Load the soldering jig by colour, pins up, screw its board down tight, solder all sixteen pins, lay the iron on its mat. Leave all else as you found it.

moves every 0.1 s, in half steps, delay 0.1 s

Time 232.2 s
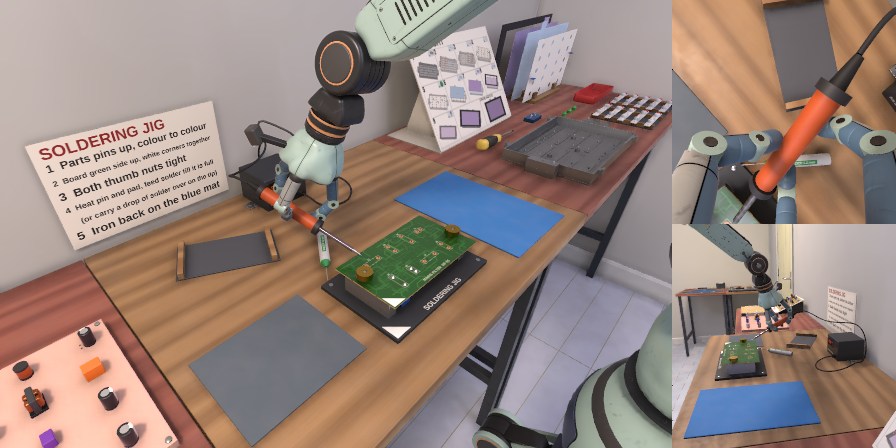C534 R479586387461592507539510592038t500491640i528522647m471521647e569484348

R453558511497500492500
R482558503497500496500
R498542500498500498500
R502526500
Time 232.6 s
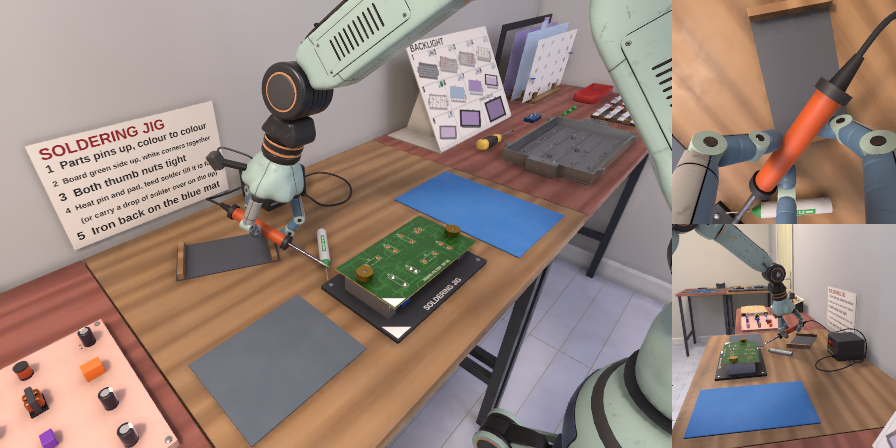C534 R468597389467594504540509591038t500491640i528522647m471521647e555493354

R502514500
R502508500
hold
hold
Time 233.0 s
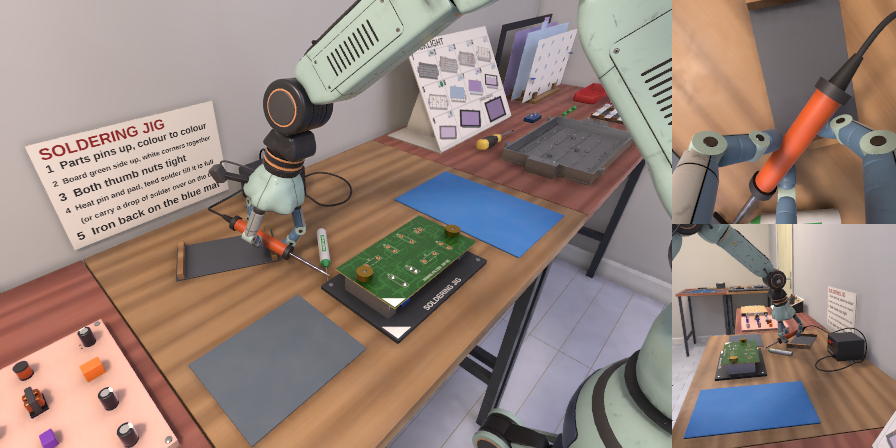C534 R468601389468595504540510591038t500491640i528522647m471521647e553495355

hold
hold
hold
hold
